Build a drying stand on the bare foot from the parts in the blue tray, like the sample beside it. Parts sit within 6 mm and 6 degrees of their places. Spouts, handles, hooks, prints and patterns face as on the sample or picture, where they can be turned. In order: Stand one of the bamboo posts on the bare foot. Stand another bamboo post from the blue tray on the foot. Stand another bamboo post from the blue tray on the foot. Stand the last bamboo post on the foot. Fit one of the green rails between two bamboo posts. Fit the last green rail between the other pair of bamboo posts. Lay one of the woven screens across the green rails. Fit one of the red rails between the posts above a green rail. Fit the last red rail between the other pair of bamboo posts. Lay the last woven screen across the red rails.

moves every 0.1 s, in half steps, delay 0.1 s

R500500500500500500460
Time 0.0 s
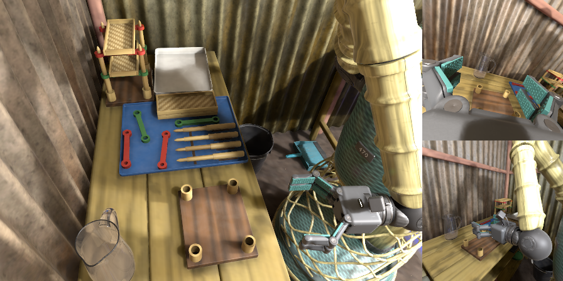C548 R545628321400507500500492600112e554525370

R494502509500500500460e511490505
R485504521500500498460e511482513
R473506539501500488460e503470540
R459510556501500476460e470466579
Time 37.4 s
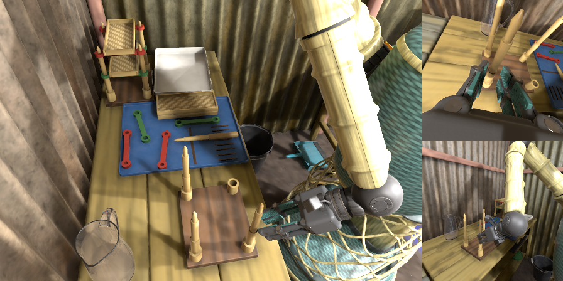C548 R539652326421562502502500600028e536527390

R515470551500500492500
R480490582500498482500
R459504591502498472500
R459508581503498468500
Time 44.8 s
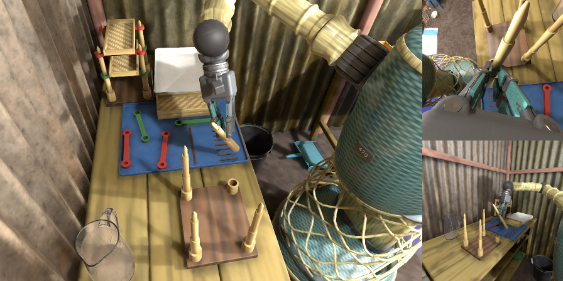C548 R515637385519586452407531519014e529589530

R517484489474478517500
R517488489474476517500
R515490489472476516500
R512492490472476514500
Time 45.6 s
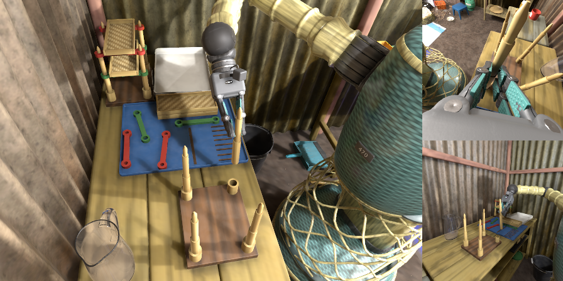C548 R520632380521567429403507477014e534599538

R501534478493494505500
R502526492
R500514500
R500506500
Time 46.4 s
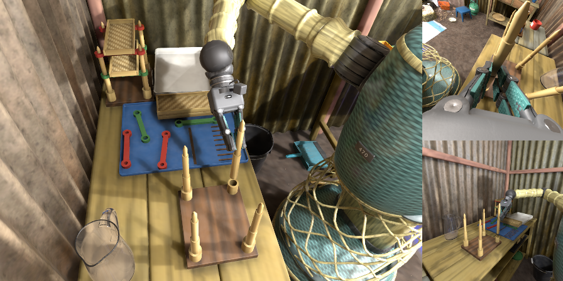C548 R521639375523563426404501471014e532601536

R501520494
R501526494
R501528496
R501526496
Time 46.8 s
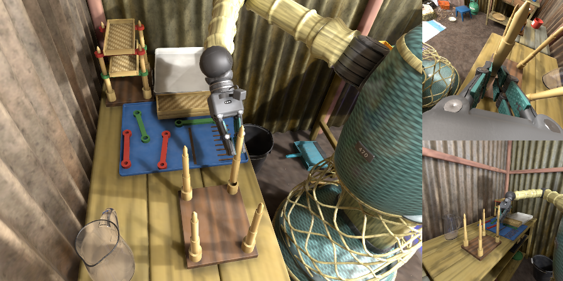C548 R521644374523563426404501471014e531602535

R500522498
R500518500e500510502
R500516500e500514502
R500512498
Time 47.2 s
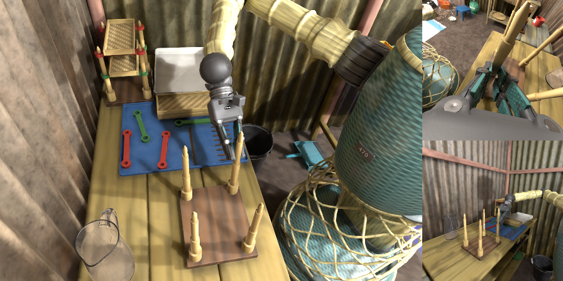C548 R521648374524562425404502471014e530603535

hold
hold
hold
R500512498
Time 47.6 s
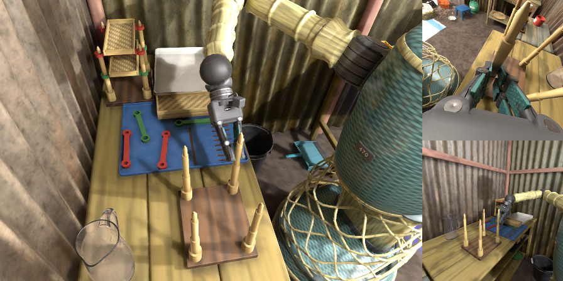C548 R521649374524562426404502471014e530604535

R500524498
R500534498504500501500
R500538498
R500534498504500501500
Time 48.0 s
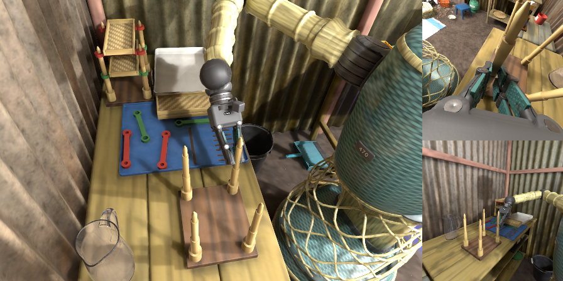C548 R521652374524563426404502471014e529605534

R500526498
hold
hold
hold
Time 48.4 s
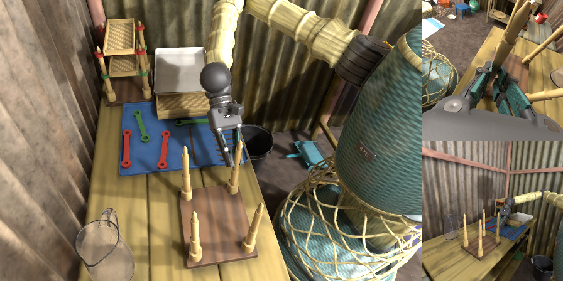C548 R521655374524562425404501471014e529606534

R501514496
R500508498504500501500
R500502498502500500500
R500500498502500500514
R500498498
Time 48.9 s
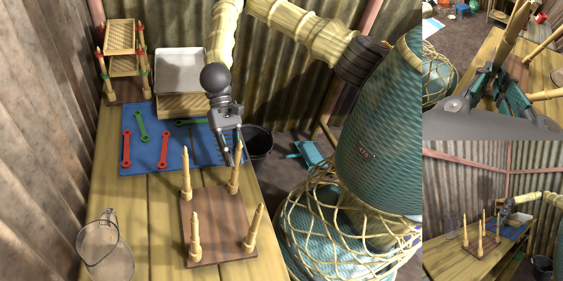C548 R521655374524562425404501471014e530606535

hold
R500498500500500500500
hold
hold
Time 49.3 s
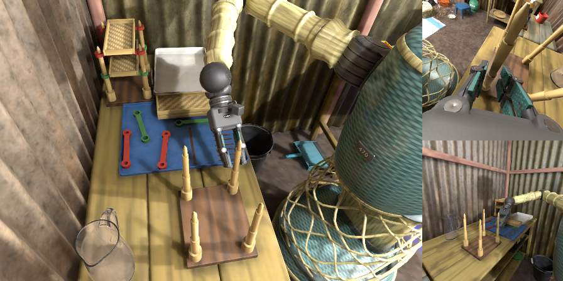C548 R521655374524563426404501471028e529606534

hold
R497490512
R492480525
R484466546500502500500
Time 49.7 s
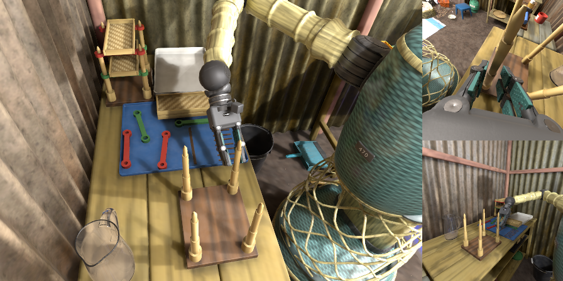C548 R520654375524563426404502471028e530606535

R475460558500506498500
R460470561501516494500
R447490554504528491500
R450500542505534489500
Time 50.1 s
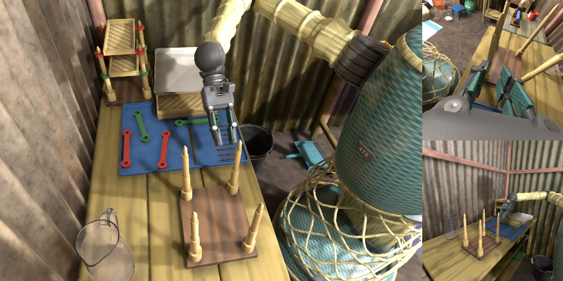C548 R513647388519562424402504479028e541608544

R460502532505536489500
R466504525505538489500
R470504522505536489500
R473504521505536489500
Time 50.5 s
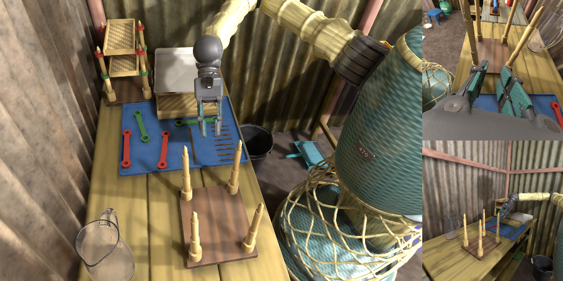C548 R505647394505564423401512503028e548611549

R473504519505536489500
R471504518505538489500
R471504520507538489500
R473504521507536489500
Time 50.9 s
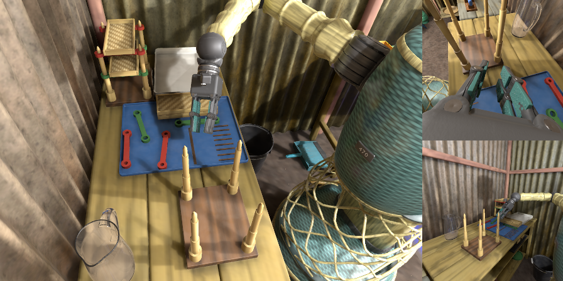C548 R498649399489567426408521534028e552612552

R473504521505536489500
R473506521505536489500
R473506519505536489500
R471504518505536489500
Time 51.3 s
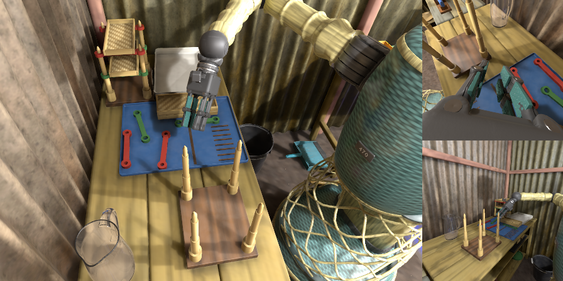C548 R492650404476571434423527557028e554612552

R471504518505538489500
R473506521505538489500
R473506521505536489500
R473506521507536489500
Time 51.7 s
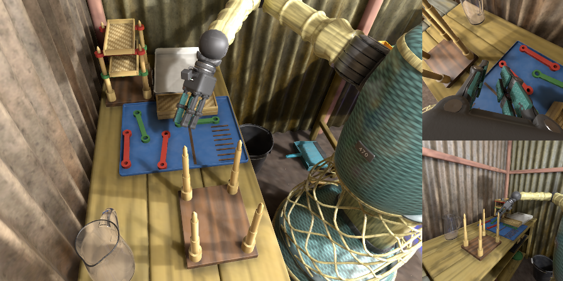C548 R486651408466575444444531577028e552611552

R473506519507536489500
R473506519505536489500
R473506521505538489500
R473504521505538489500
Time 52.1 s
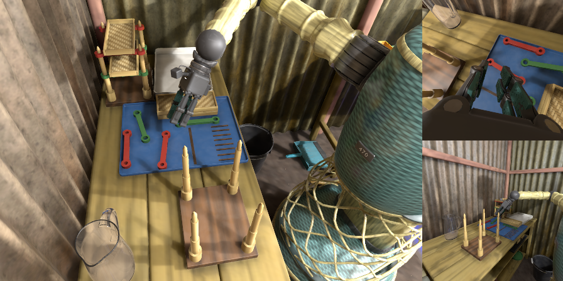C548 R480653413459580457469532590028e549609549

R473504519507536489500e473490482
R475506519507536489500e473490482
R475506521505536489500e475490482
R473504519505536489500
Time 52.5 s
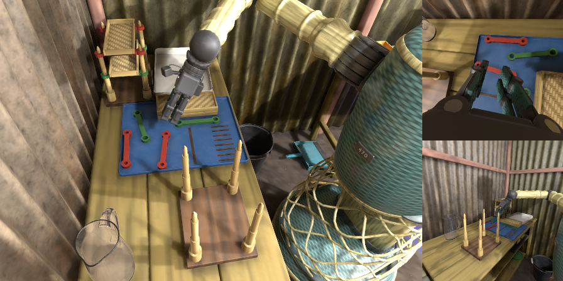C548 R474654417456585472498530595028e544607546

R473506519505536489500
R473506519505536489500
R475506521505536489500
R475506521507536489500
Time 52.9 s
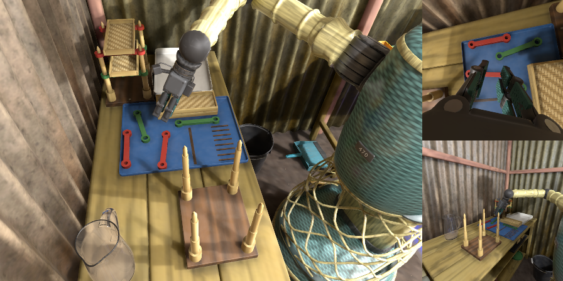C548 R468655422458590486526527593028e538604542

R475506519507536489500
R475506519505536489500
R475506519505536489500
R475506519505536489500
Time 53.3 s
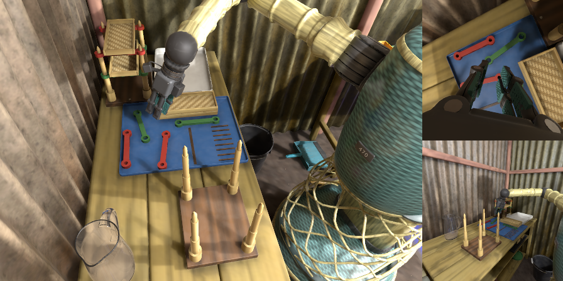C548 R462657426464593500552520583028e533600537

R475508519507536489500
R475508519507536489500
R473508519505536489500
R473508521505536489500e477498476
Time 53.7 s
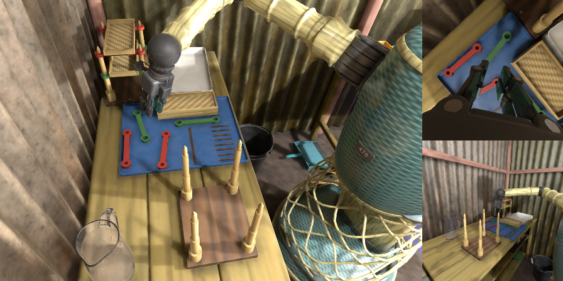C548 R456659431474596512574512566028e527597531

R470510524505536489500
R460516530505536489500
R453524535505534489500
R458538533504524493500
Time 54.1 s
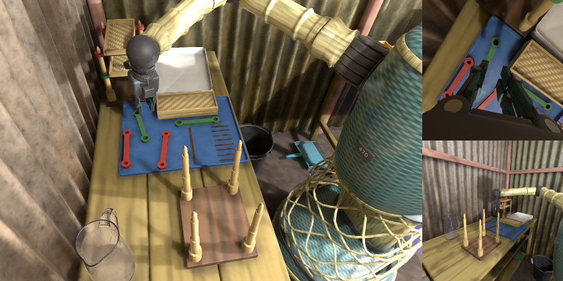C548 R448662437487597520590503544028e522597526

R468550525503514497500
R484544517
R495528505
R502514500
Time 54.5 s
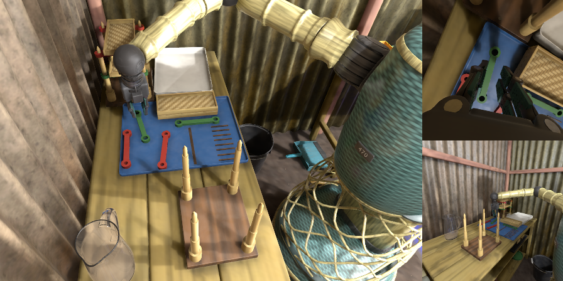C548 R442671442493597523594499535028e520599523

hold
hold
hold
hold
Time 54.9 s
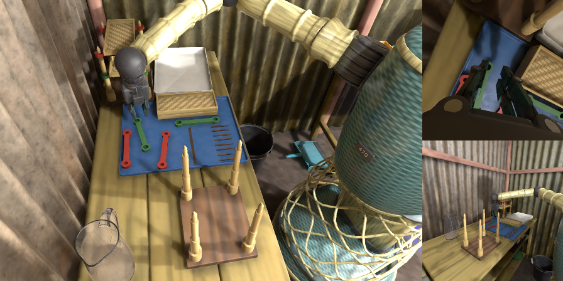C548 R443672442492597522593499536028e520599523

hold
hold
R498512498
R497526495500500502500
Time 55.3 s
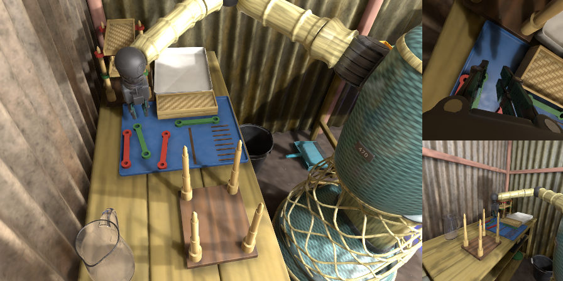C548 R443672442492597522593500536028e520599523

R495540495
R495544495502498502500
R498534498e495516497
R500522498
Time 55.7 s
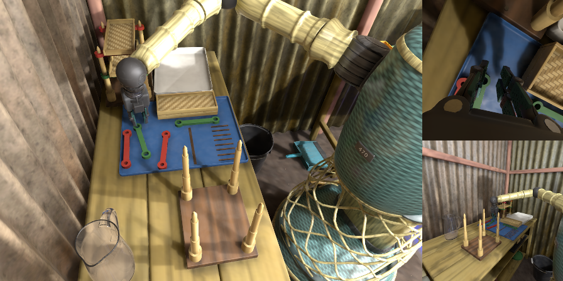C548 R442681441491597523593500536028e518601522

R500514500
R500516500500500498472
hold
hold
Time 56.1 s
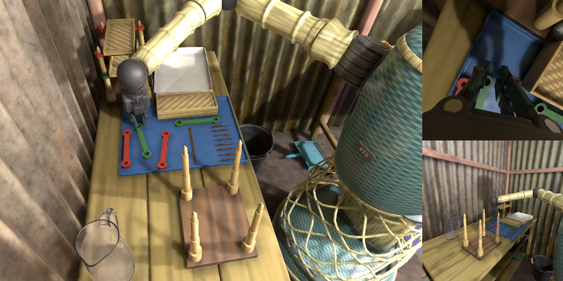C548 R441681441490597522593502536022e518602522

hold
hold
hold
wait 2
R502510502502500500524
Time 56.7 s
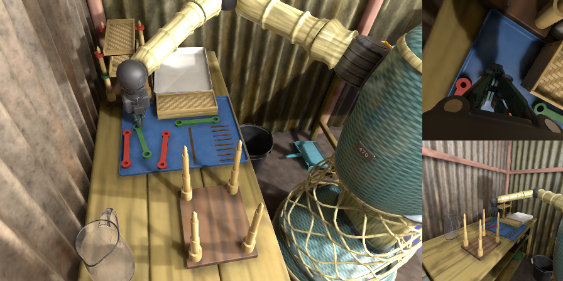C548 R441682441491597522593501537000e518602522

hold
hold
hold
R502500500
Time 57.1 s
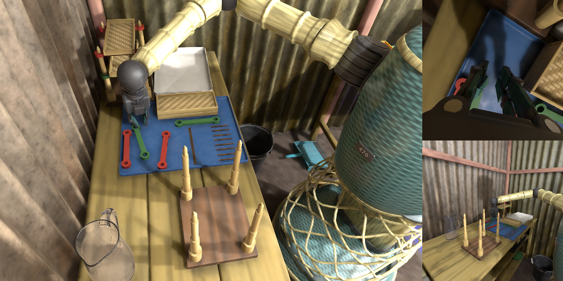C548 R441682441490597522593501537028e518603522

R502488498
R503470497
R503452495
R503452495
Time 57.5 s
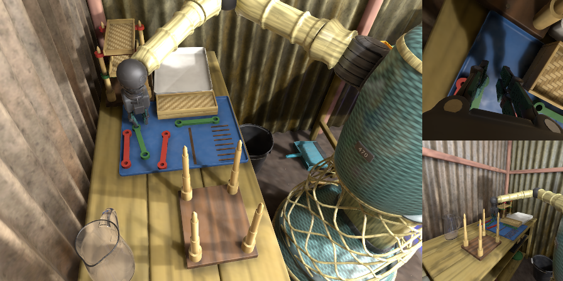C548 R442680441491597523593501537028e518602522

R501466496
R500482498
hold
R502496498
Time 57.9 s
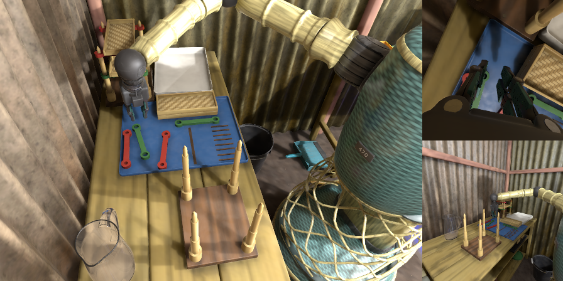C548 R442673440490597523593501537030e519599522

R500498498
hold
hold
hold
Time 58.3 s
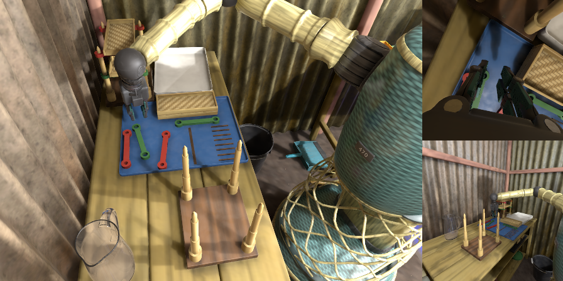C548 R442672440491597523593501537030e519599522

R504492484498500500495
R506486464496500499500
R511476435493500496500
R513472415489500495500
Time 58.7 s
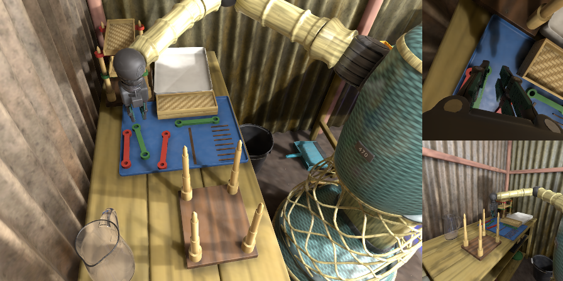C548 R443670435491597521593501536025e518598521

R511490423491500496500e473500465
R508514446493502496500e479506473
R504526472e489506485
R502524492e497508497
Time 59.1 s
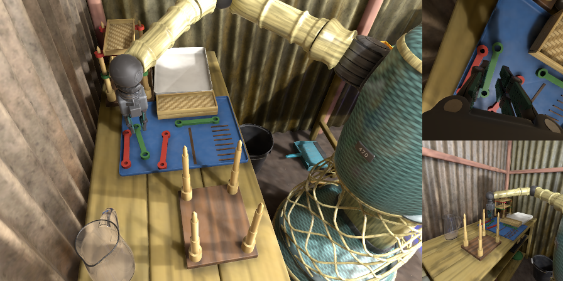C548 R445670421494599515593500536025e512597513

R500512500
R500506500
hold
hold
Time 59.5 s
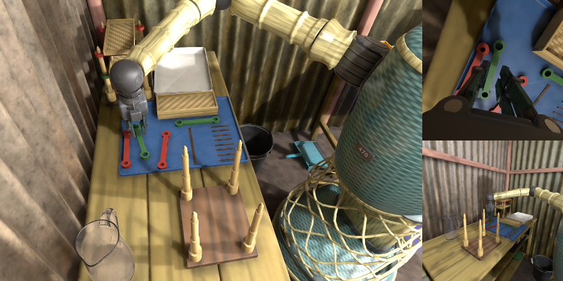C548 R445673420495599514593500536025e512598513

hold
R500512500
R500526502500498500500
R500540502
R502544502
